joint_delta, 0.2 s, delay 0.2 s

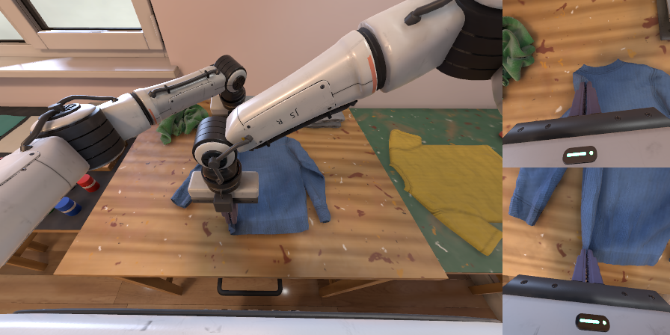R joints 113 -4 -119 101 -70 58 93, 342 55 864, 0 0 -100, 0 -100 0, 3. L joints 81 8 -81 56 63 -78 -131, 663 57 877, 34 0 -94, 1 -100 0, 4. Torso joints 343. Base. Camera 146 1 1306, 63 1 -77, 1 -100 0

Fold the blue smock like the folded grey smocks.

R495508487512487488504501 L486467494463489520502502 B500500500
